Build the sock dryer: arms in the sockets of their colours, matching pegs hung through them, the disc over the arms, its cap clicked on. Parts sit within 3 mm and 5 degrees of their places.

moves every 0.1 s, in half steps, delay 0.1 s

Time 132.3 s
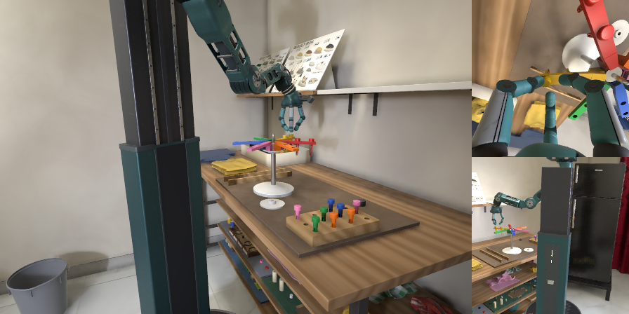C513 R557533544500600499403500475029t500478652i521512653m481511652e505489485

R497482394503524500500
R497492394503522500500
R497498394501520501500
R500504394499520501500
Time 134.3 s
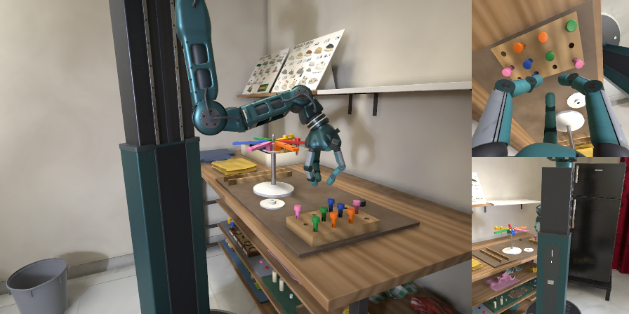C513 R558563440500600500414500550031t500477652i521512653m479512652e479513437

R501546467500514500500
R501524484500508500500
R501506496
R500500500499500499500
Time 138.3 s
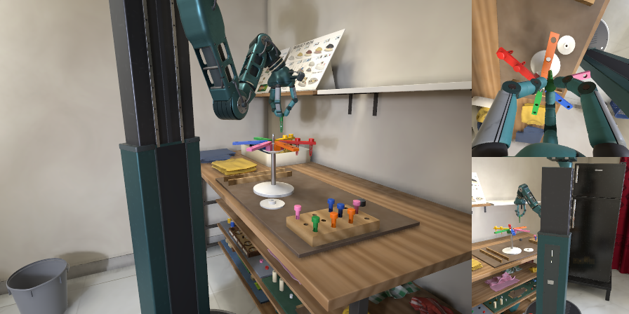C513 R537515508501600500401501485016t500484652i513508652m485508652e494504467

R470498599500478503500t500511495i486492492m514491492
R470504597499478501500i485492492m515491492
R470512597499478501500
R469520595499476499500m514491492
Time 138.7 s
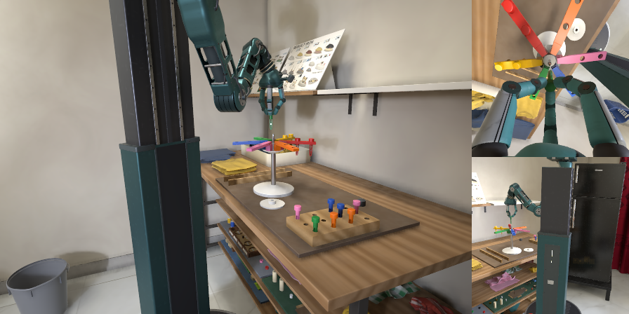C513 R531515527499600498404499471015t500485652i513508652m486508652e493500476

R473530585499474499500i486492492
R477536572499474499500
R486534545500480497500
R495530520500488497500
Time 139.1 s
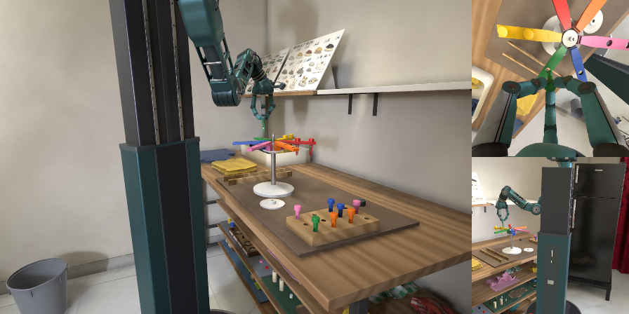C513 R525523545501600495412499453015t500485652i513508652m486508652e490496484

R497518506i487492493m513492493
R500506500
hold
hold
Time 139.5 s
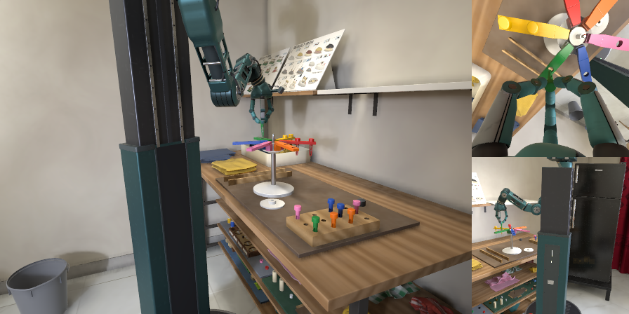C513 R525525546502600496413499451015t500485652i513508652m486508652e489496483

R503504497503500503500
R503512494503500506500
R503520494
R503528497
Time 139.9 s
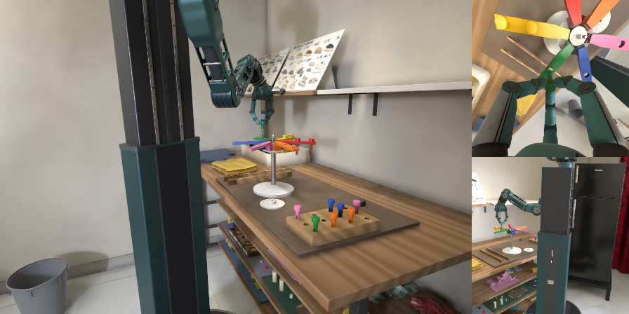C513 R525528545499600497413498451015t500485652i513508652m486508652e490497482

R501538499
R500546497
R500546497t500510496m513492493
R499550496497500500500
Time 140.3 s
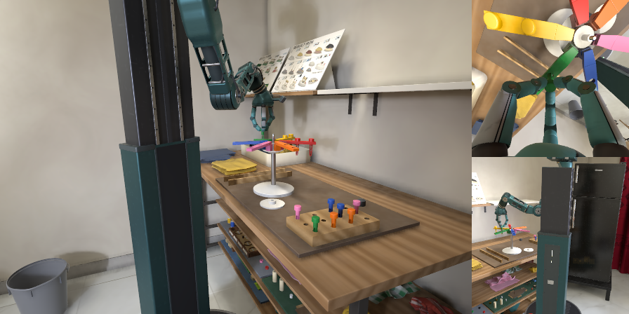C513 R525535545499600497413498451015t500485652i513508652m486508652e489499480

R500548497493500499500
R501542499491500497500
R501528499t500509495i488493493m512492493
R500516497t500509496m512492494
